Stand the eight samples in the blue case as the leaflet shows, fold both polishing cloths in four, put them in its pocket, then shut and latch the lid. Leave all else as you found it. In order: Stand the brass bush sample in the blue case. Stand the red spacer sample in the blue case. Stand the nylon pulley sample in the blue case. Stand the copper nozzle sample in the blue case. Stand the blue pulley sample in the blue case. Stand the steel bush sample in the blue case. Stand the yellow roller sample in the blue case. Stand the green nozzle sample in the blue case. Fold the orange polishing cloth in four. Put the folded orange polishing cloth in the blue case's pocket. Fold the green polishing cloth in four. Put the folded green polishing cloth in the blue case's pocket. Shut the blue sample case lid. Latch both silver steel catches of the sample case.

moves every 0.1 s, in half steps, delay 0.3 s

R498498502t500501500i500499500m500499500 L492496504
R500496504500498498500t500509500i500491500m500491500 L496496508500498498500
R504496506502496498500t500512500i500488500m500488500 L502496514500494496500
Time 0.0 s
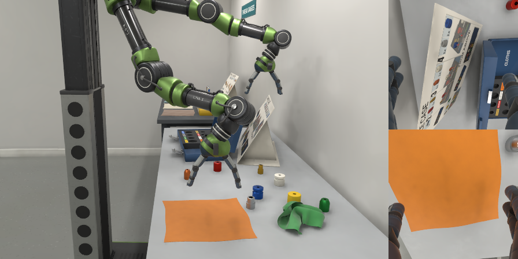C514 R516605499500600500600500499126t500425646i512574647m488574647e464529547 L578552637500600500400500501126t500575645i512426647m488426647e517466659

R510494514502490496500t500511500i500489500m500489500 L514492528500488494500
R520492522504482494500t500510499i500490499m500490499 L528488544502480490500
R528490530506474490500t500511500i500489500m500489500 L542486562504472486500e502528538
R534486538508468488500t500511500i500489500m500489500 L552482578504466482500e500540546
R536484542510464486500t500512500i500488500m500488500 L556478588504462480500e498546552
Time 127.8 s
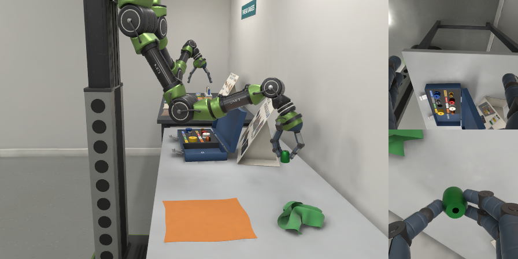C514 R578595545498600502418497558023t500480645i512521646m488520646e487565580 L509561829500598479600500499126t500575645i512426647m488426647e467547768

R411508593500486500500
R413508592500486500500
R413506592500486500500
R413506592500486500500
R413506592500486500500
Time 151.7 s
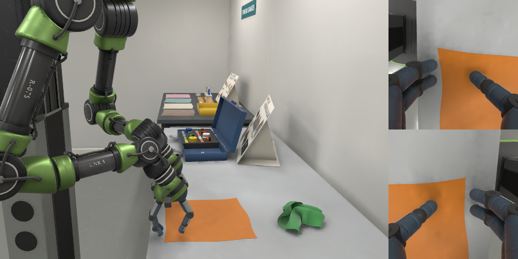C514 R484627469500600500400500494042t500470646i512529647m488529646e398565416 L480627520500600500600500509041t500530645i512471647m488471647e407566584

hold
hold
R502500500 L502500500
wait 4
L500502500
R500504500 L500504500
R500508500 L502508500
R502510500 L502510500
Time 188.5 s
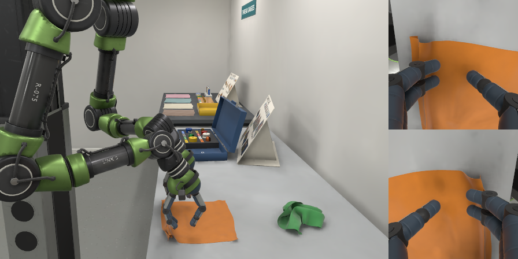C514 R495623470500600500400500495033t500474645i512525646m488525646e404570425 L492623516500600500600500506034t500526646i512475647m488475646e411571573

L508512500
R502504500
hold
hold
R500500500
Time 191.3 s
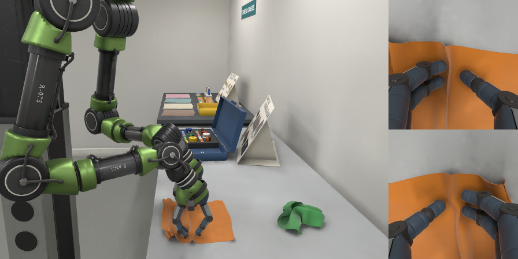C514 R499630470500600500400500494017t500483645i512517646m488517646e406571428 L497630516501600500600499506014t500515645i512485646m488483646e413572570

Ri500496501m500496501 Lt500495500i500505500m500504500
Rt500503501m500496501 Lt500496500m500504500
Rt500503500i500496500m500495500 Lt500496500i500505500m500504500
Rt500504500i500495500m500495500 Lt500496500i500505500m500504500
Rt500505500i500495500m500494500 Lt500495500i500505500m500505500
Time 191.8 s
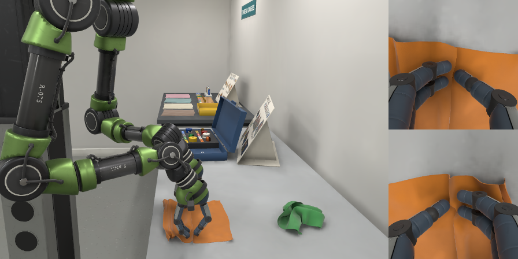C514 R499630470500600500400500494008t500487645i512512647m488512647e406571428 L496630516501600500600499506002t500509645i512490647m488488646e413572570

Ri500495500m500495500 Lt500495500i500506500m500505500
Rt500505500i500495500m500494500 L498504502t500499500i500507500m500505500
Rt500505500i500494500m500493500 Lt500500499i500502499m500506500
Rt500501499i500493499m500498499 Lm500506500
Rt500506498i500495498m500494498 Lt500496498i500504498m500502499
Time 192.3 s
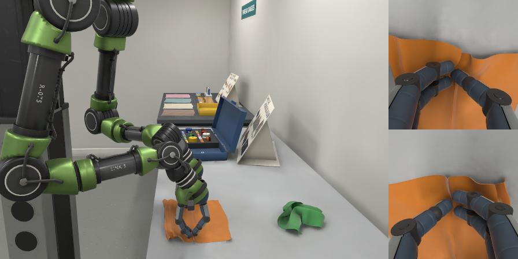C514 R499630471500600500400500494000t500491646i512507647m488507648e406571428 L496630516501600500600499506000t500507647i512494648m488493647e413572570

Rt500515493i500488494m500487494 Lt500488495i500510496m500507496
Rt500523488i500484491m500482491 Lt500480490i500516493m500512493
Rt500525487i500481490m500480490 Lt500476487i500519491m500517491
hold
Lt500478488m500516492
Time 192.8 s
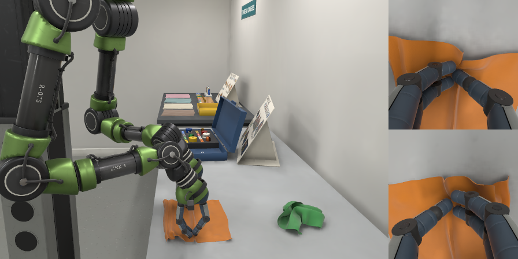C514 R499630471500600500400500494000t500492646i512505647m488505647e406571428 L496630516501600500600499506000t500506645i512496647m488495647e413572570

Rt500522488
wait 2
R500500498 L500500502
R500496498 L500494502
R500484498 L500482502
R500470498 L500468502
R498456498 L498456502t500479488
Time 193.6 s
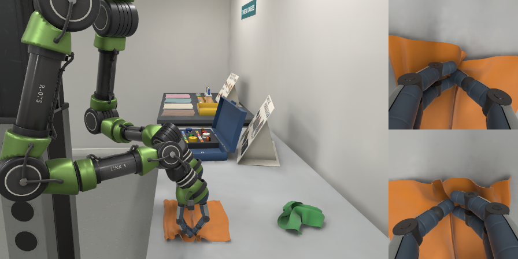C514 R499629471500600500400500494000t500493646i512505647m488504647e406571428 L496630516500600500600499506000t500505645i512496647m488496646e413572570

R498448498 L496448502
R498444498 L498444502
R498442500 L498442502
R498442500 L500442502
R498442500 L500442500
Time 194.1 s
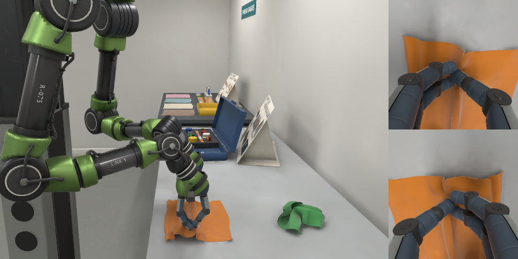C514 R499622471500600500400500494000t500494645i512505647m488501646e406571428 L496621516501600500600499506000t500505645i512496647m488496646e413572570

R500442498 L500442500
R502442498 L500442500
R504442498 L504444502
R508442500 L506444502
R512444500 L512444502
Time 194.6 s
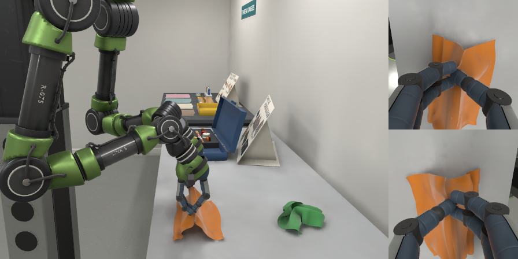C514 R499610471500600500400500494000t500494645i512505647m488501646e408571428 L497610516501600500600499506000t500505645i512496647m488496646e414572569

R516444500 L516444502
R520448500 L520446502
R524448500 L524448500
R524454500 L524454500
R522458498 L522458500
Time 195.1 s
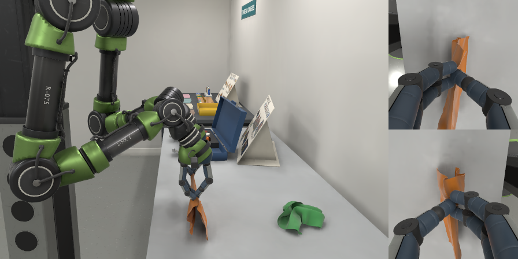C514 R502599471500600500400500494000t500494645i512505647m488501646e413573432 L499599516501600500600499506000t500505645i512496647m488496646e418574565

R516468500 L516468502
R510476500 L512478502
R506486500
hold
hold
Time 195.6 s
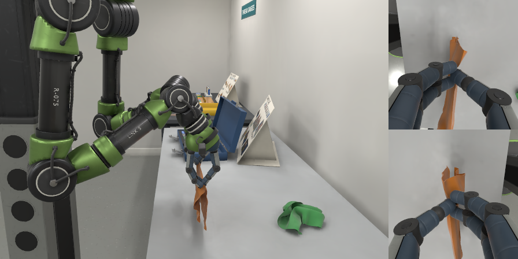C514 R506591471500600500400500494000t500494645i512505647m488501646e419574436 L504591516500600500600500506000t500505645i512496647m488496646e424575560

hold
hold
hold
hold
hold
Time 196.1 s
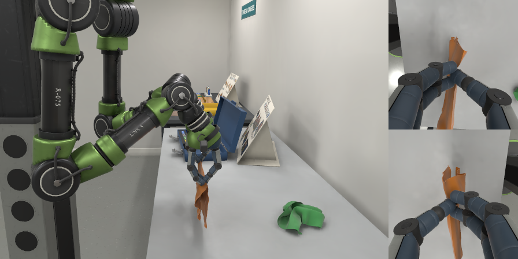C514 R506590471500600500400500494000t500494645i512505647m488501646e420575436 L504590516500600500600500506000t500505645i512496647m488496646e424575559

hold
hold
hold
hold
hold
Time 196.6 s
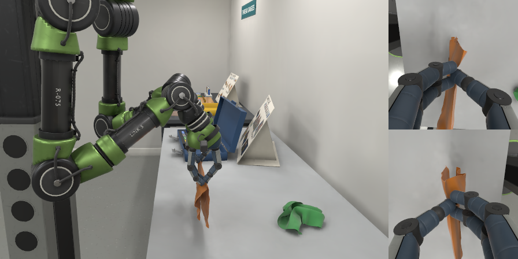C514 R506590471500600500400500494000t500494645i512505647m488501646e420575436 L504590516500600500600500506000t500505645i512496647m488496646e424575559

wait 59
R504500500 L502498502
R510500502 L510498504
R524498506 L524498508
R538498510 L538500512
R552498514500498498500 L550500516500498500500
R562498516 L560500518
R568498516 L566498518
R570498518498498500500 L568498520500498500500
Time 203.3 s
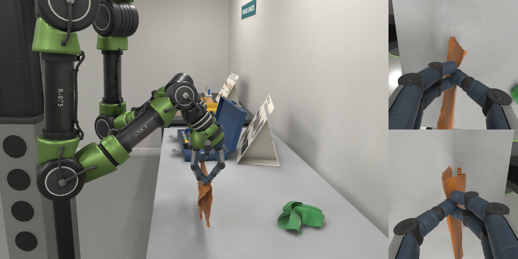C514 R511590472500600500400500494000t500494645i512505647m488501646e426575439 L508590517500600500600500506000t500505645i512496647m488496646e427575556

R570498518 L568498520
R568498518 L568498520
R568498518500498498500 L568498520500498498500
R568498518 L568498520
R570498518500498498500 L568498520
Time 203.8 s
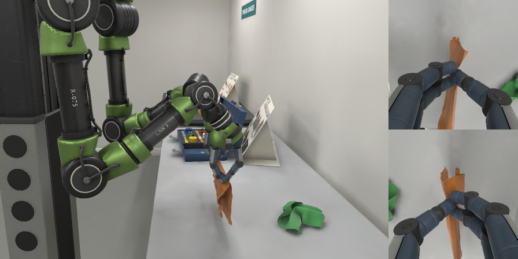C514 R524590475499600500400499493000t500494645i512505647m488501646e439575445 L522590520499600500600501507000t500505645i512496647m488496646e437576551

R570498518 L568498520500498500500
R570500518500498498500 L568502520
R570504518 L566506520500498500500
R568512518 L564514520
R564520518 L562522520500498498500
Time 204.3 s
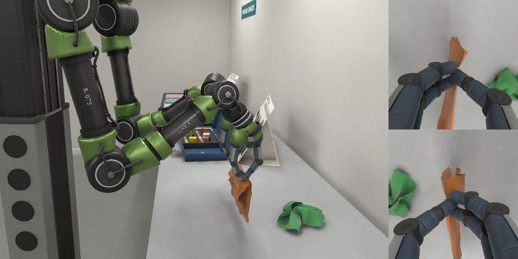C514 R538590478500600499400500491000t500494645i512505647m488501646e451573449 L536590524500600500600500508000t500505645i512496647m488496646e448574548

R556532518 L552534520
R544542516 L538544518
R518550512500500496500 L510552514500500494500
R490554506500500492500 L484554508500500492500
R466556500502500490500 L462554502502500490500
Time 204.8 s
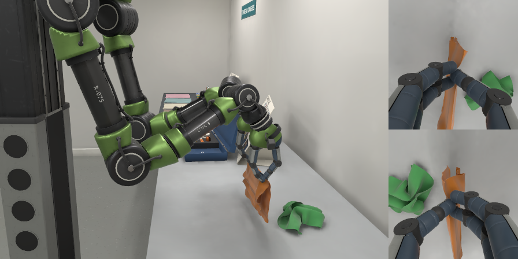C514 R552594482500600499400500491000t500494645i512505647m488501646e460571453 L548594527499600500600501509000t500505645i512496647m488496646e455573547

R452552496502500488500 L450552498502500488500
R446552494502500490500 L446550496502500488500
R446552494500500490500 L444550494500500490500
R446552494500500490500 L444550494500500490500
R444550494500500490500 L444550496502500490500
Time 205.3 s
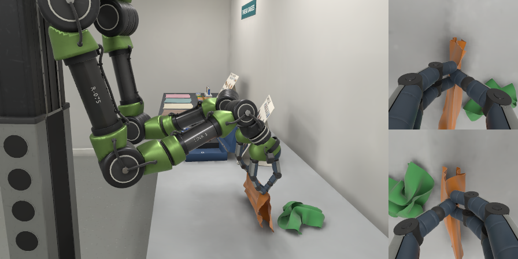C514 R549604483505600500401505491000t500494645i512505647m488501646e450574450 L544605528505600500599495509000t500505645i512496647m488496646e443575550

R440548492502500488500 L442548496502500488500
R438546492502500488500 L440544494502500488500
R436544492502500486500 L436542494500500486500
R434542492502500482500 L434540494502500482500
R432538492502498480500 L432538494502500480500
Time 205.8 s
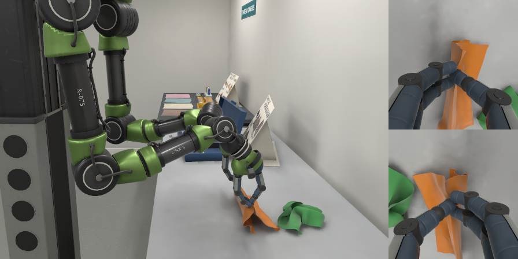C514 R538614482512599501401512491000t500494645i512505647m488501646e435576444 L534615527512599501599488509000t500505645i512496647m488496646e428575554

R430536492502498478500 L432534494502500478500
R430534492502498478500 L430532494502500478500
R430532492502500478500 L430532494502500478500
R434530494502500480500 L434530494502500480500
R442526494502500482500 L442526496500502482500
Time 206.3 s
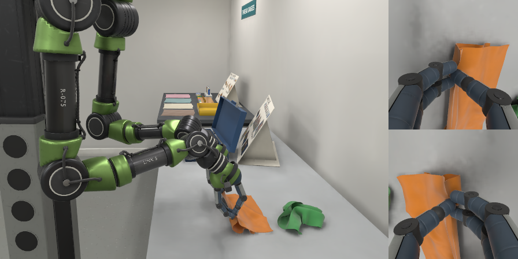C514 R524623481526597502404526491000t500495645i512505647m488501646e419574434 L520623526525597502596475509000t500505645i512496647m488496646e413573563

R454520496502500486500 L456520498500502486500
R468514496502500490500 L468514498
R480510496 L480508498500500494500
hold
hold
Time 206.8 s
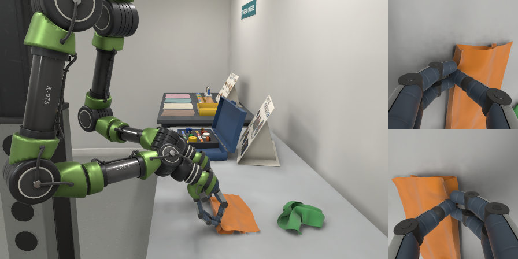C514 R515627480536593503407536491000t500495645i512505647m488501646e410571425 L511627525536593503593464509000t500505645i512496647m488496647e406569573

hold
hold
R498494500498500502500 L498494502500500504500
R500488500498500506500 L500488502500500508500
R502472500498500514500 L502472502500500514500
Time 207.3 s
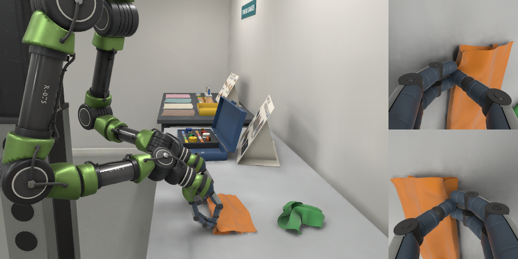C514 R513628480538593503408538491000t500495645i512505647m488501646e409571424 L509628525537593503592462509000t500505645i512496647m488496647e405569575

R504460498498500520500 L504458502498500520500
R506444498498500526500 L506444502498500526500
R506434500498498530500 L506436500498500530500
R502428500496498532500 L504430500498500530500
R498426500496498530500 L500426500498500528500
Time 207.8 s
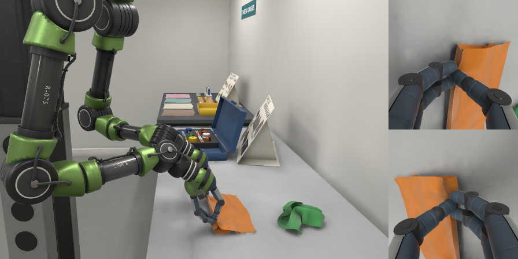C514 R514622480529596502405529491000t500495645i512505647m488501646e411572427 L510622525528596502595472509000t500505645i512496647m488496647e406570571

R494426500496498524500 L494424500498502524500
R490426500498500520500 L490424500498502520500
R488426498498500516500 L488426500498502518500
R486426498498500516500 L486428500498500516500
R478430498498500514500 L478432498500500516500
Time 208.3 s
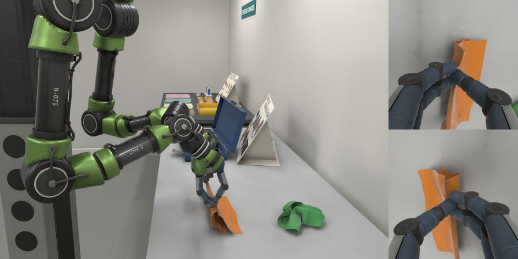C514 R514608480511599501401511490000t500495645i512505647m488501646e419574434 L510608525511599501599489509000t500505645i512496647m488496646e413573564

R470440496498500514500 L468440496500500514500
R456468494 L456466496500500510500
R450496494 L450496496
R468524496498500506500 L470524498500500506500
R496542498498500508500 L496542500500500508500
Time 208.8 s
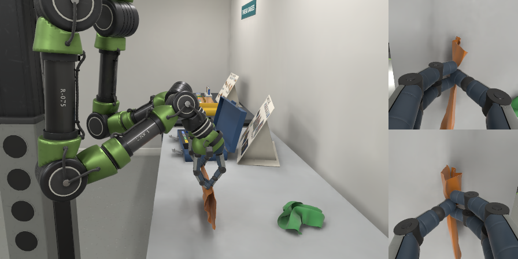C514 R509596480502600500400502490000t500495645i512505647m488501646e423575437 L505596525501600500600499509000t500505645i512496647m488496646e417574561

R526550502500500510500 L526550504498500510500
R544554502500500510500 L544554506498500510500
R552552504500500510500 L550554506498500510500
R552552504498500510500 L552552506500500510500
R552550506498500510500 L552550506500500510500
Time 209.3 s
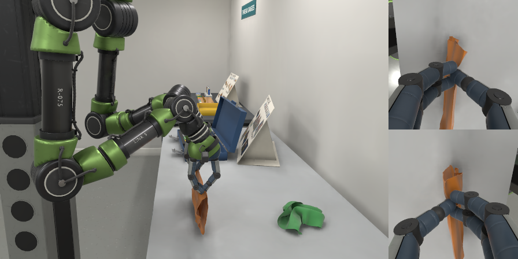C514 R508603480496600499401496490000t500495645i512505647m488501646e423575437 L504603525496600500599504509000t500505645i512496647m488496646e417574561

R552550504498500510500 L552550506500500508500
R554548504500500510500 L554548508498500508500
R556546504500500510500 L554548508498500510500
R558544506498500512500 L558544508498498512500
R560540506498500512500 L560542508498498514500
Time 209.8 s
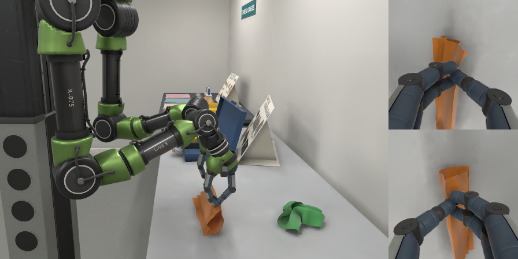C514 R519613481489599499401488490000t500495645i512505647m488501646e433576442 L515613526488599499599512509000t500505645i512496647m488496646e426575555

R562538506498500514500 L562538508498500516500
R564536506498500516500 L564536508498500516500
R566534506498502518500 L566534508498500516500
R566532506498500518500 L564532508498500516500
R560530504498500516500 L560530508500500516500
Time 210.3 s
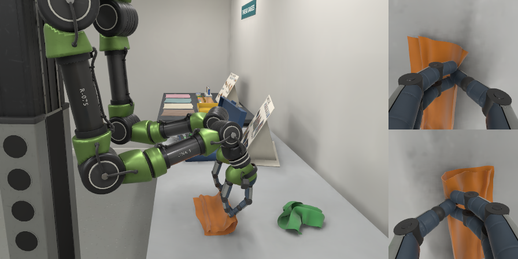C514 R531621482479598498403479490000t500495645i512505647m488501646e447574448 L527621527478598498597522509000t500505645i512496647m488496646e440575551

R554526504498500514500 L554526506500500514500
R540518502498500510500 L542520504500500512500
R528512502500500508500 L528514504
R514506500
hold
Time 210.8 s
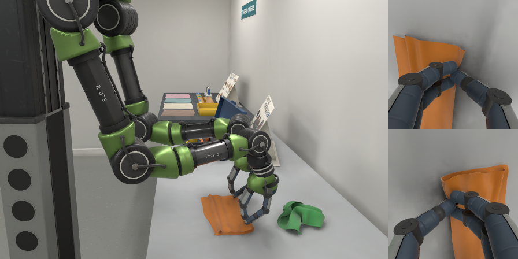C514 R543627483468595496406467491000t500495645i512505647m488501646e463570453 L539627528467594498594533509000t500505645i512496647m488496646e456573547

R500502498 L502500500500500500500
L500500500
hold
hold
hold
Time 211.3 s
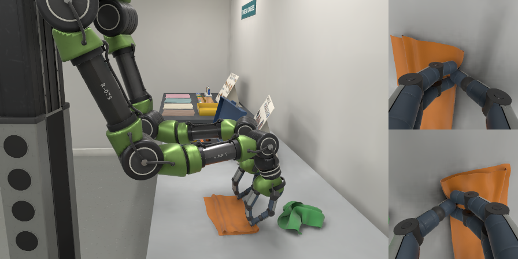C514 R545628483466594497407466490000t500495645i512505647m488501646e466569454 L541628528466594497593534509000t500505645i512496647m488496646e459572547

R498498498i500483491 L498498500
R500496498t500514492i500488494m500491494 L498496500t500486491i500512493m500510494
R500496498t500501497i500500497m500503498 L500496500t500500497i500499497m500499498
R500494500t500490500i500510499m500513500 L500494500t500510500i500489499m500490500
R500494500t500488501i500511500m500514501 L500494500t500512501i500487500m500488501
R500494500t500488502i500511501m500514501 L500494500t500512502i500488501m500489501
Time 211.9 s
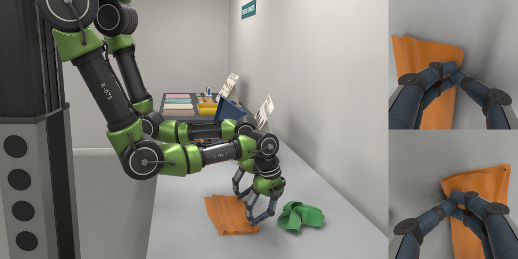C514 R545628483466594497407466490000t500494644i512505646m488502646e466569454 L541628528466594497593534509000t500505644i512496646m488495646e459572547

Rt500495501i500505501m500506501 Lt500506501i500494501m500495501
R498496500 Lt500501500i500499500
Li500501500
Rm500499500
hold
